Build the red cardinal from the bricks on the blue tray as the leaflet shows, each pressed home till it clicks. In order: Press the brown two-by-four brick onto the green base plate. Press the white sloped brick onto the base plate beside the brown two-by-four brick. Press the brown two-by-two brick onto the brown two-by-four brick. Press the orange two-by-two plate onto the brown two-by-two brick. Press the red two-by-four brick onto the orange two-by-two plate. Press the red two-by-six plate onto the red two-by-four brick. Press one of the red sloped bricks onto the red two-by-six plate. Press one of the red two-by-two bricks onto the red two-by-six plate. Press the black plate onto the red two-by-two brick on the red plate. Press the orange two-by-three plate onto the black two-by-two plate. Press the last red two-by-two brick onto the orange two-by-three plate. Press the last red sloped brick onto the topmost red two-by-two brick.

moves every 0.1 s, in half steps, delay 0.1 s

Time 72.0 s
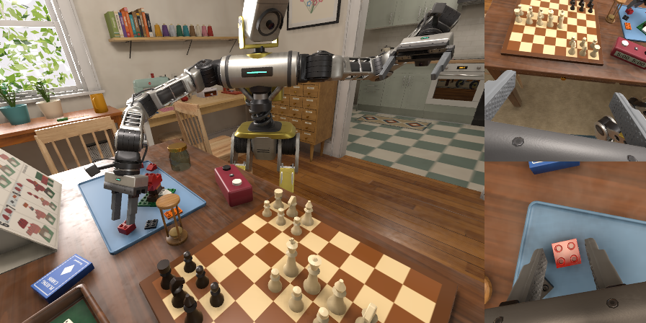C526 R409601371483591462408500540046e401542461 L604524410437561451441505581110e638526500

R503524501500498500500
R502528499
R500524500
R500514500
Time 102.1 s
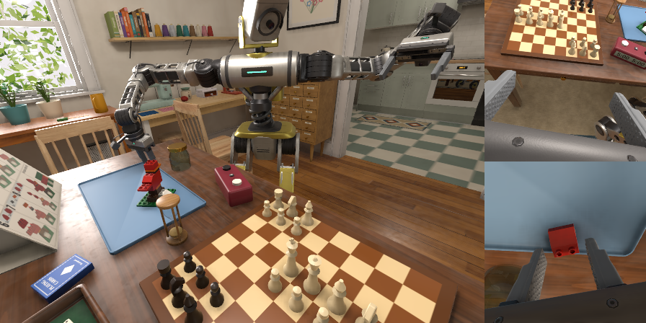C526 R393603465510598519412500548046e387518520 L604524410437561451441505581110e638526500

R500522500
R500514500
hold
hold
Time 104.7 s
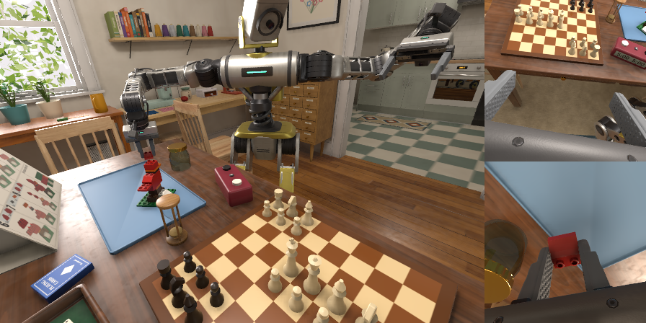C526 R399587451492598520408500461030e385523509 L604524410437561451441505581110e638526500

R508488480500462500500
R511488481500462500500e497498484
R511488481500464500500
R508488480498464501500
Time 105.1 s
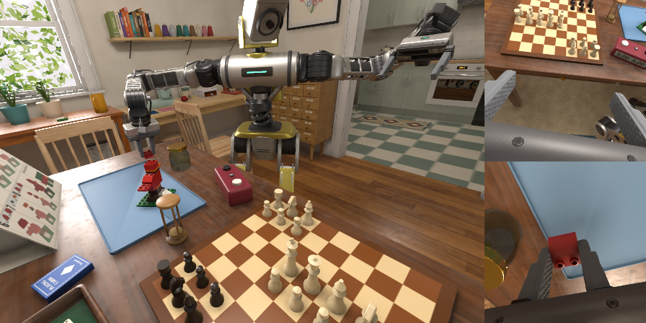C526 R401585447487598517423500436030e385524506 L604524410437561451441505581110e638526500

R508488480500464500500
R511488481500462500500
R511490481500462500500
R508490480500464500500
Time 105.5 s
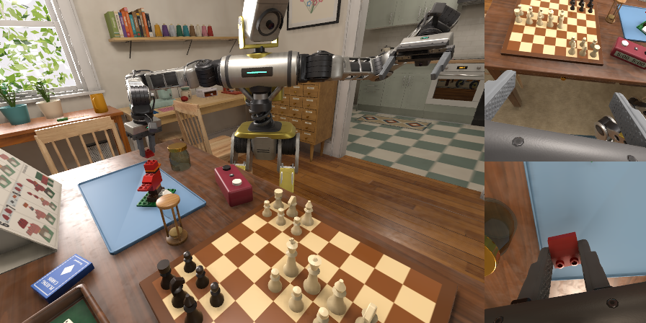C526 R403582443482598512444500417030e385525502 L604524410437561451441505581110e638526500

R508488480500464500500
R509488482500462500500
R509488482500462500500
R510490479500464500500
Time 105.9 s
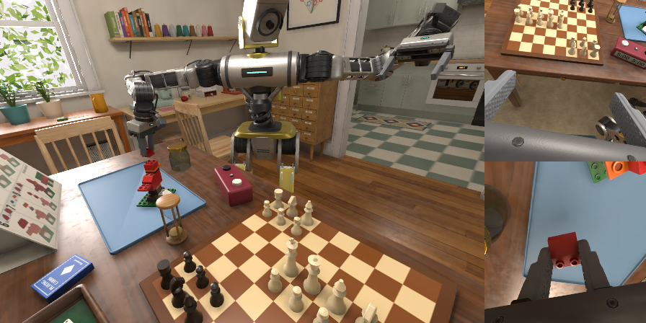C526 R405579439480598506470500405030e385525500 L604524410437561451441505581110e638526500

R510490479500464500500
R508490480500462500500
R509488482499462498500
R511488481499464498500
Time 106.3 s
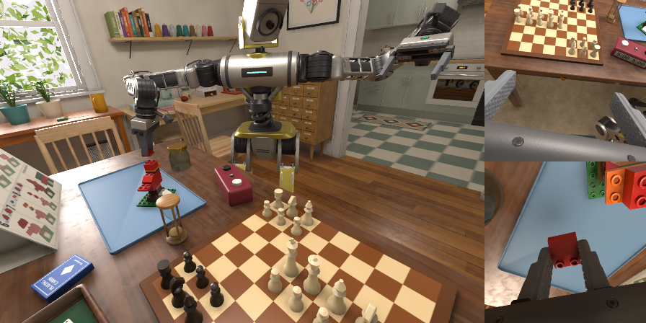C526 R407577434478598500498500400030e385526497 L604524410437561451441505581110e638526500

R511490481500464500500
R510490479500462500500
R508490480500462500500
R508490480500464500500
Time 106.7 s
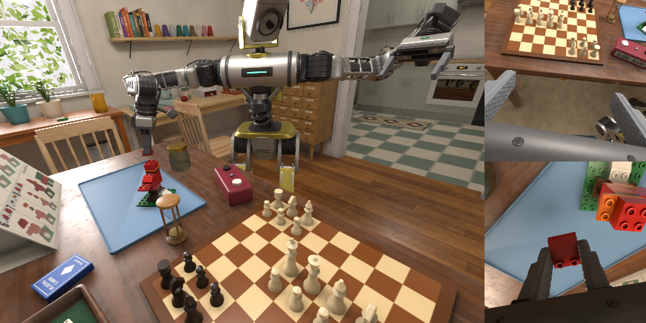C526 R410575430480598494527500404030e385526496 L604524410437561451441505581110e638526500

R509490482500464500500
R509490482500462500500
R510490479500462500500
R510492479500464500500
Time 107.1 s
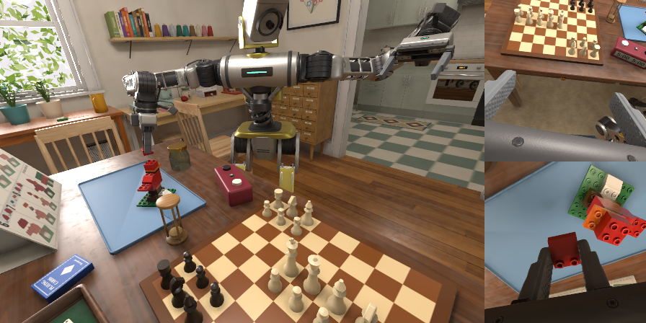C526 R412572426482598489553500415030e385526494 L604524410437561451441505581110e638526500

R508492480500464500500
R509490482500464500500e498492496
R511490481500462500500
R510492479500462500500
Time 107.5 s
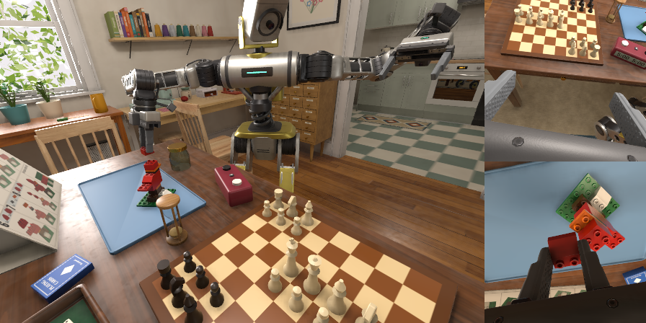C526 R414570422486598484574500433030e385525492 L604524410437561451441505581110e638526500

R508494480500464500500
R508492480500464500500
R511492481499462498500
R511496481499462498500
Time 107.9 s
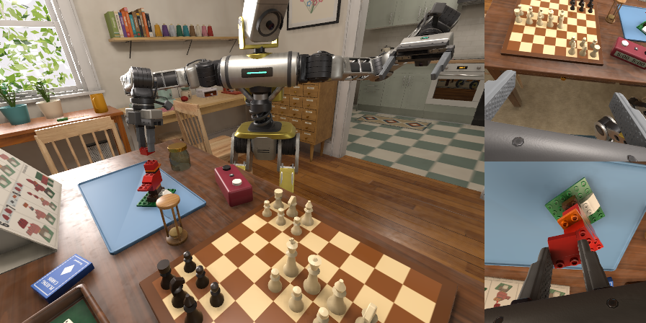C526 R416569417491598481590500457030e386525490 L604524410437561451441505581110e638526500

R509502482498462501500
R507512483498468501500
R505526488500478500500
R504528494500488500500
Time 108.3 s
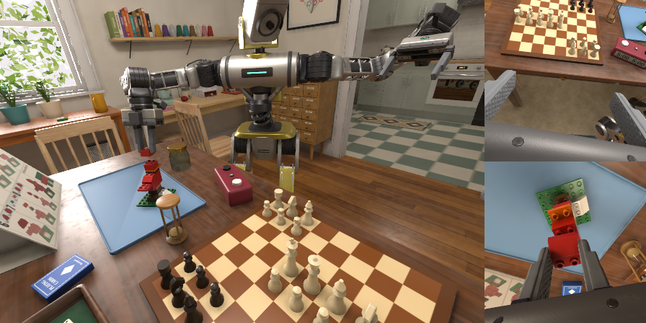C526 R418569413497598479599500483030e386526488 L604524410437561451441505581110e638526500

hold
hold
hold
hold
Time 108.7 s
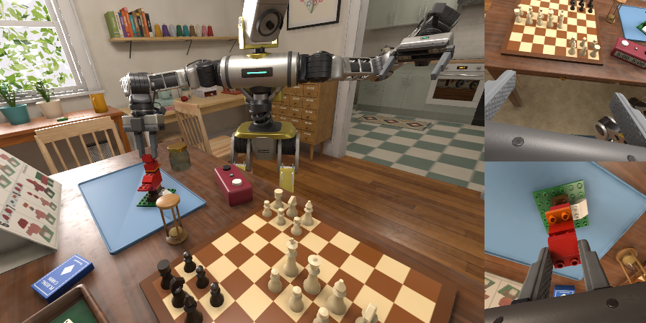C526 R418573412498598478599500488030e386527488 L604524410437561451441505581110e638526500

R500502500496500502500
R500504500493500504500
R500506500
R499508498
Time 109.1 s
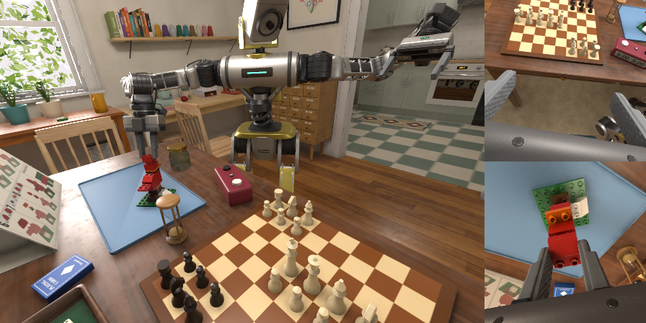C526 R418573412496597475599501489030e386527489 L604524410437561451441505581110e638526500

R499514498
R500520500
R499528498
R499532498502502499500
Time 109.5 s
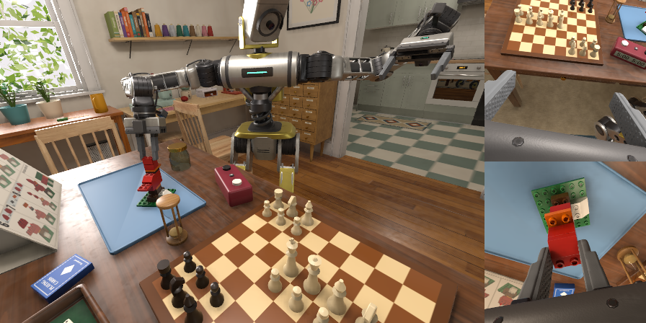C526 R418575412496597475599501489030e386527489 L605524410437561451441505581110e638526500

R499534498
hold
R498522501
R498512501
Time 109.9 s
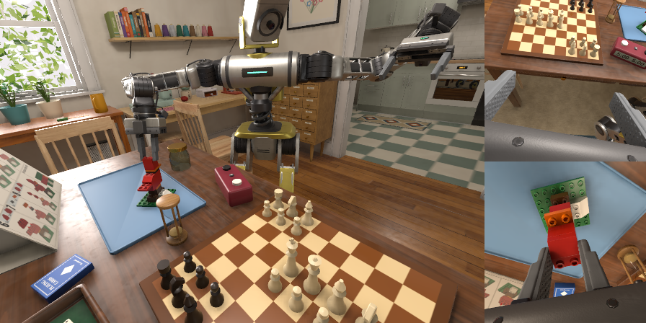C526 R418575412496597474599501488030e386527489 L605524411437561451441505581110e638526500

R498510501
hold
R500510500502500499500
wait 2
R498510501502500499532
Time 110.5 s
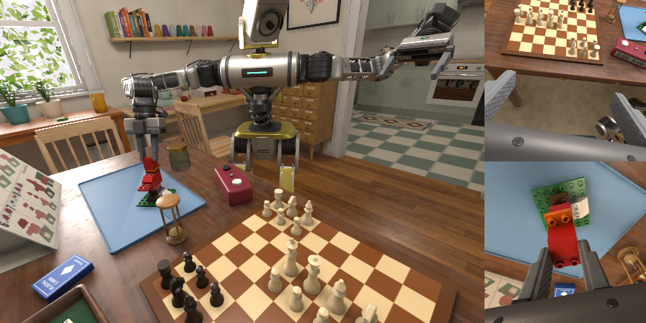C526 R418575412496597475599501488030e386527489 L605524410437561451441505581110e638526500

hold
R500508500
hold
R501496502
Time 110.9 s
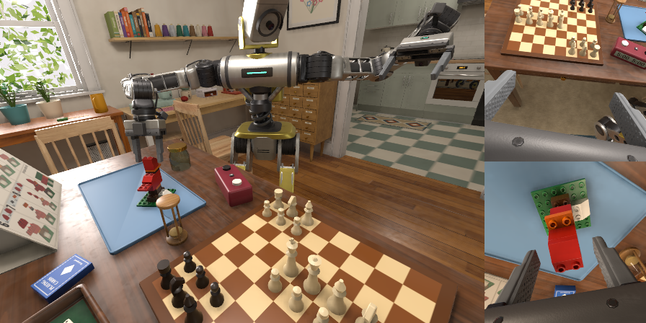C526 R418576412497597475599500488062e386528489 L604524410437561451441505581110e638526500

R500476504
R497452513
R493446546
R488452580
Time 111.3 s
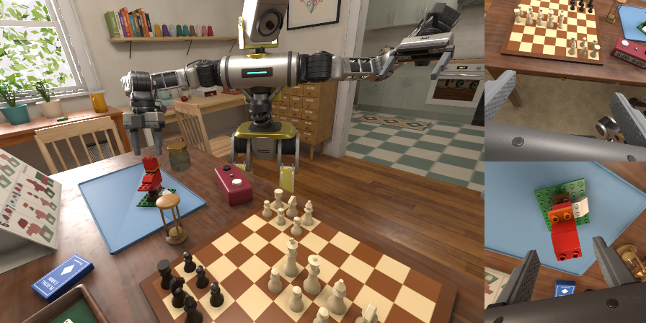C526 R418570415497597475599500488062e386526490 L604524410437561451441505581110e638526500

R484456595
R485462592
R489482572
R493500548
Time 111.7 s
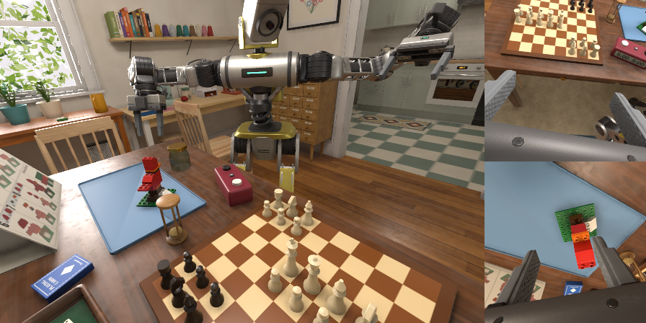C526 R415561434496597475599501488062e385520509 L604524410437561451441505581110e638526500

R498506523
hold
hold
R500500500
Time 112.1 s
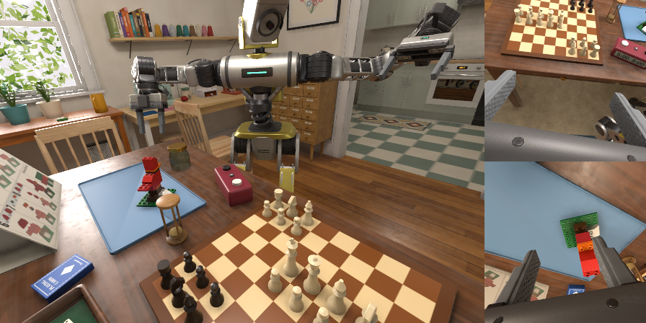C526 R414561439497597475599500488062e386518517 L604524410437561451441505581110e638526500

hold
hold
hold
hold
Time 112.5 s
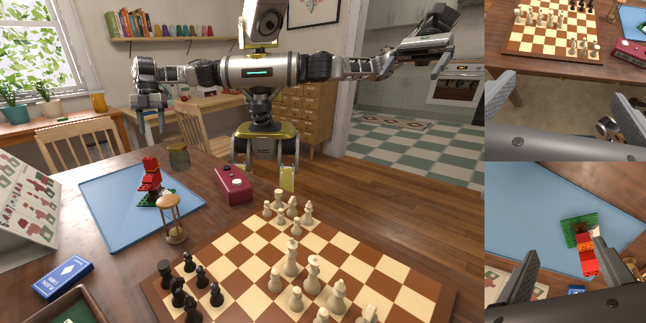C526 R414561439497597475599500488062e386518517 L604524410437561451441505581110e638526500

hold
hold
hold
hold
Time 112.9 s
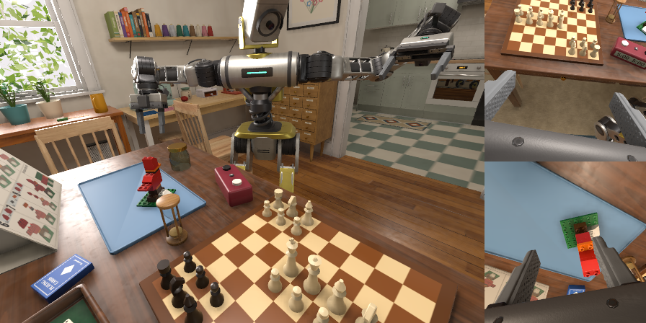C526 R414561439497597475599500488062e386518517 L604524410437561451441505581110e638526500

done
